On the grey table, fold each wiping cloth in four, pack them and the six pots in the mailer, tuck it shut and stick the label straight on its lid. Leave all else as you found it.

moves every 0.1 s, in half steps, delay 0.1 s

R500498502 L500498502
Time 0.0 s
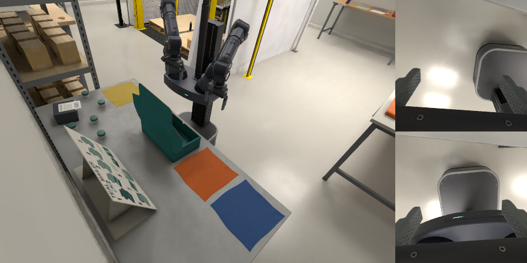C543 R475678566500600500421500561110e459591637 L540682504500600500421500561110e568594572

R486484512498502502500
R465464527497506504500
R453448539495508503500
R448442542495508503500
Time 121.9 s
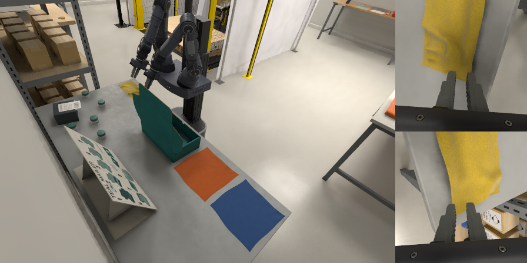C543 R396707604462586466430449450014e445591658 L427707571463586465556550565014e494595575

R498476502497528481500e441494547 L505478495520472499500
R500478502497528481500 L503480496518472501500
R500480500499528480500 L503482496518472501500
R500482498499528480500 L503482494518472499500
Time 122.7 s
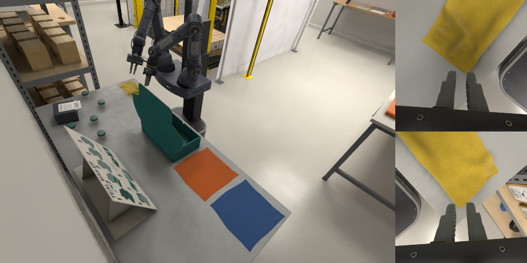C543 R396700604475594478405471486014e429590671 L428700569476594477523528593014e502595573

R498492498500532490500 L501490494510466500500
R496492497500532490500 L499490494510468500500
R496490497500532490500 L499492496510468500500
R496490497500532490500 L499492496511468498500
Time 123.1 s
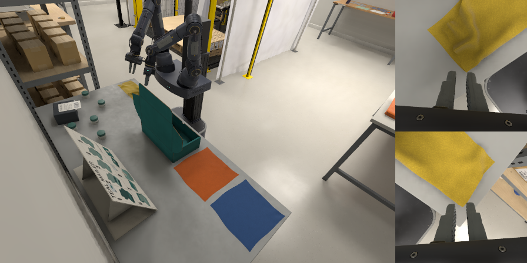C543 R395698603478596484403479509014e429590668 L428698568481596480499521598014e502595573

R498492498500532490500 L499492496511468498500
R497494495500532490500 L499492494510468500500
R497494495500532490500 L499494494510468500500
R497494495500534490500 L497494493510468500500
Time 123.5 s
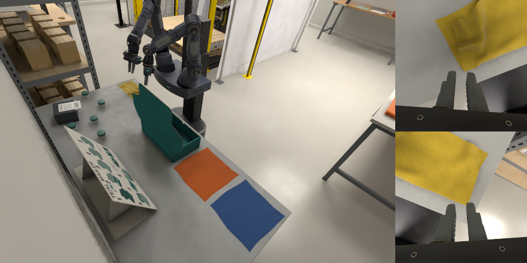C543 R394697603482598488406487532014e429591666 L427696566487598483476513596014e500595573

R497494495500534490500 L497494493510468500500
R497494493498532489500 L497494495510468500500
R495496493497532491500 L497496495510468500500
R495498493500532490500e506504477 L495496495508468499500
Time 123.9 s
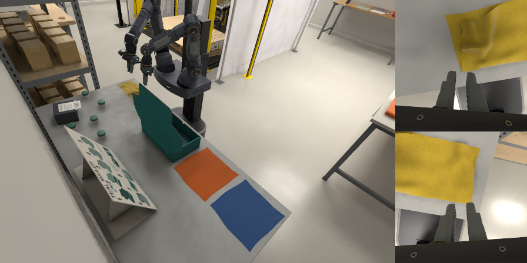C543 R393695601487599492416494554014e429591662 L427695565490599488454506589014e499596572

R497496493500532490500 L495498493510468500500
R497496493500530490500 L495498495510470500500
R498498498499518494500 L498498498506480499500
R500500500 L500498500
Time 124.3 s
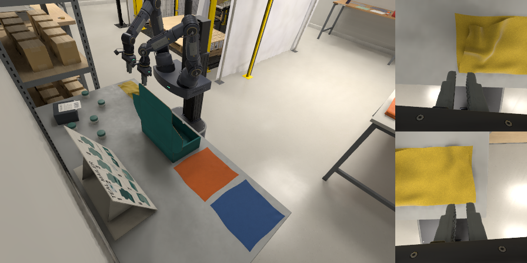C543 R392695599493600494430499572014e430592658 L425695563493600494435500576014e497596571

hold
hold
R509512483502500500530 L497504495501514504500
R516524466502500498500 L493508491501528506500
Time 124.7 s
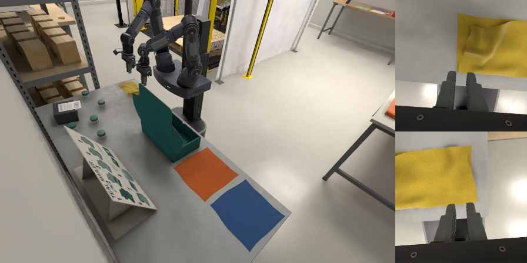C543 R392695599494600494432500574014e430592658 L425695563494600494432500574014e496596571

R519528457503500496500 L494510487503534509500
R517526460503500496500 L494510489503534509500
R518524463 L493510491503532509500
R516524466502500498500 L491510490503532509500
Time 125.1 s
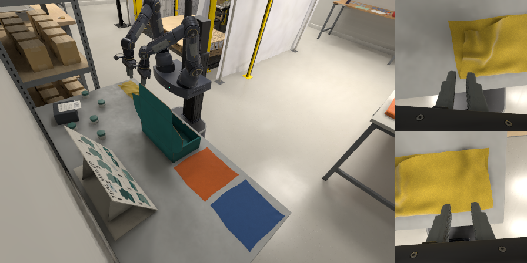C543 R395701591495600496432500574034e430595647 L424697561487599498450495587014e497597568

R513522470503500496500 L491508490503534509500
R513522472 L491508490503534509500
R512520476501500496500 L493508491503534509500
R512518480 L493510491502532511500
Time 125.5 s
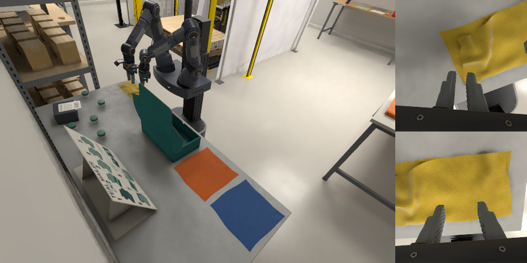C543 R398706584497600498433500574044e431599639 L422699558482598504473491596014e498599564

R509516483503500496500 L493510491502532511500
R506514487 L495510491503532509500
R504514490 L493508491503534507500
R503514492500500500500 L493508491503534509500
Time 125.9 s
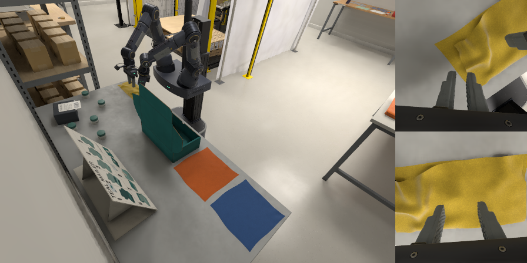C543 R400710580500600500433500574044e430602634 L420702556477597511497488599014e499602560

R503512494 L493508491503532509500
R503510494 L495510491503532509500
R503510496 L493508491503532509500
R502508498 L495510491503532509500
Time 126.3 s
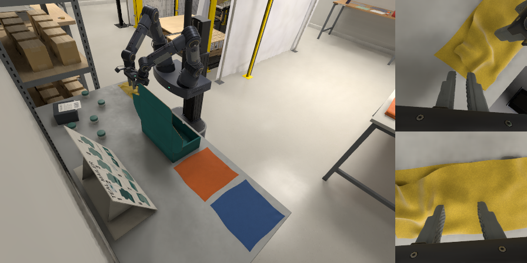C543 R401713578500600500433500574044e430604631 L419704553475595519522486597014e499606554

R502508498 L495510491503534509500
R500506500 L495508493501532508500
L497504495501520506500
R500500502
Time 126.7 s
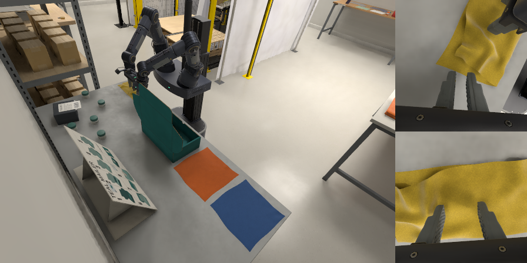C543 R401714577500600500433500574044e430605630 L418706551475593527545487588014e499611548

hold
hold
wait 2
L499498504
hold
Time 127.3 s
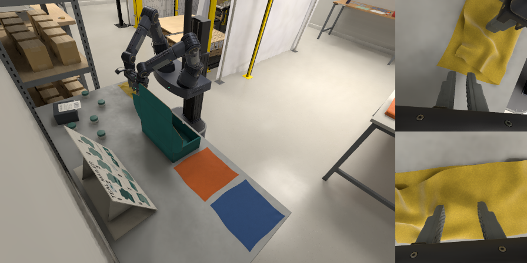C543 R401715577500600500433500574044e430605630 L418706551474593528548487587014e499611547

hold
hold
R502502502 L487504514
R502504502 L478510525
R500504502 L473512528
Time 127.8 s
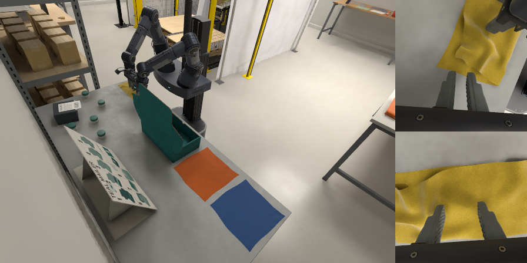C543 R401715577500600500433500574044e430605630 L417707552474593528548487587014e498612547

R500504502 L478512525
L482514521
R502504502 L487514516
R502504502 L492514511
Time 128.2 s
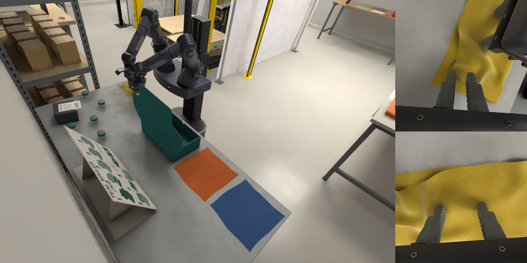C543 R401716577500600500433500574044e430605629 L412710557474593528548487587014e493613547

R500504502 L495514507
R500504502 L497516506
R500504502 L497516506
R502504502 L499518504
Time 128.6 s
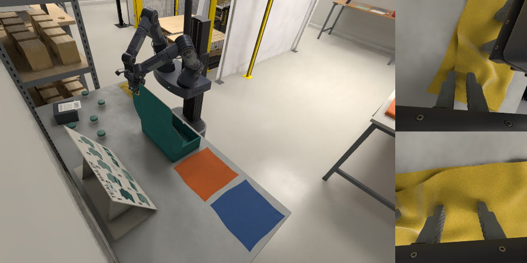C543 R401717577500600500433500574044e429606629 L410713558474593528548487587014e490615546

R502504502 L499516504
L502510502
hold
hold
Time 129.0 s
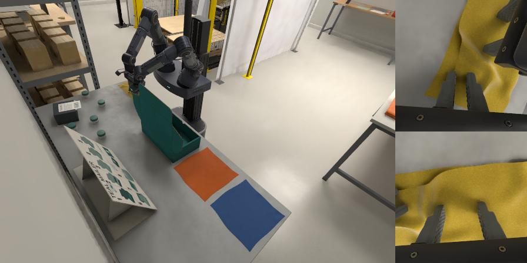C543 R401717577500600500433500574044e429606628 L410716559474593528548487587014e489616545

L501502496
L502502490
L502502486
L502502486
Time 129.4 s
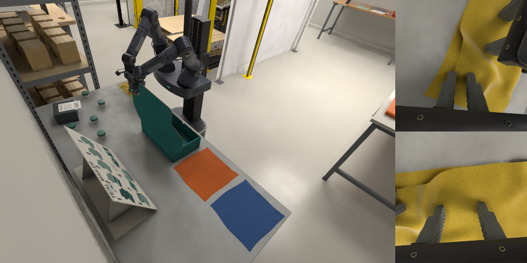C543 R401717577500600500433500574044e429606628 L410716558474593528548487587014e489616545

L502502486
L504502487
L504502487
L502502486
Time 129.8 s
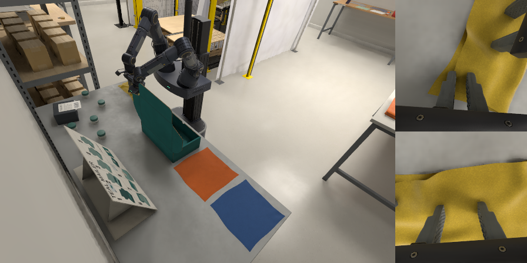C543 R401717577500600500433500574044e429606628 L410716555474592528548487587014e489617544

L502502486
L502502486
L502502490
hold
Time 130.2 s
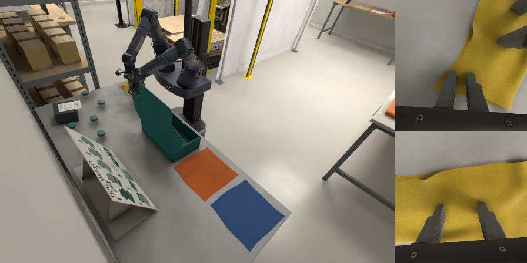C543 R401717577500600500433500574044e429606628 L410716552474592528548487587014e490618543

hold
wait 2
L505492497
L507482493
L510472489
